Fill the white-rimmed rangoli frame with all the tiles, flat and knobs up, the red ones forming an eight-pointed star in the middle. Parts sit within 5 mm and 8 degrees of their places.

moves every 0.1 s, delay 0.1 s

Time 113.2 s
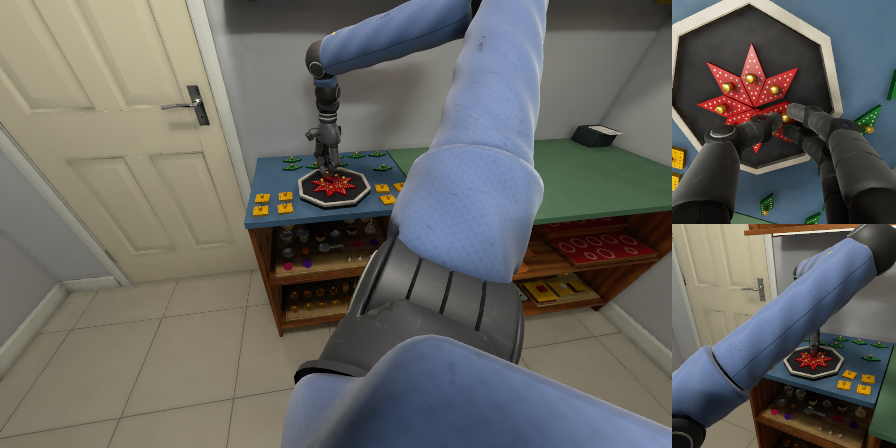C539 R493609462500600500447500585002t500487676i515513679m485509677e575490394 E436539

R500500498
R500502498
R500504498
R501504497
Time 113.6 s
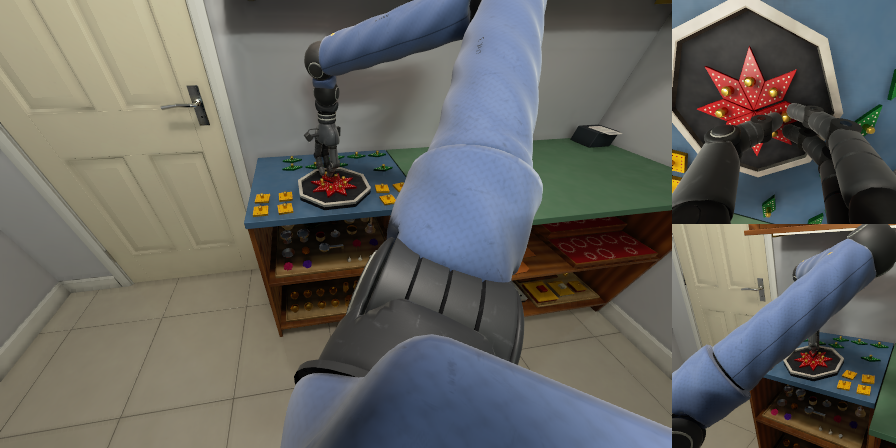C539 R493609462500600500448500586002t500487676i515513679m485509677e575490395 E436539

R502503496
R502501496
R502501497
hold
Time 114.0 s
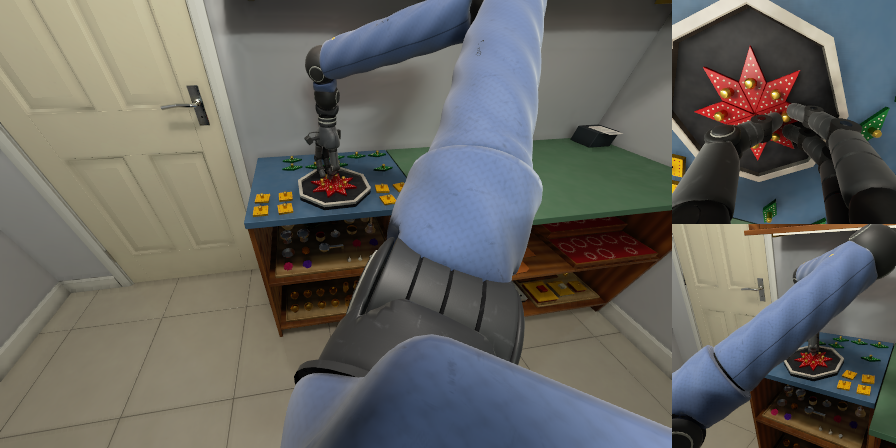C539 R493612461500600500448500586002t500487676i515513679m485509677e575491395 E436539

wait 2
Rt500501499i500498499
Rt500501500i500500501
Rt500498500i500502500m500502500
Rt500497500i500503500m500503500
Rt500496500i500504500m500505500
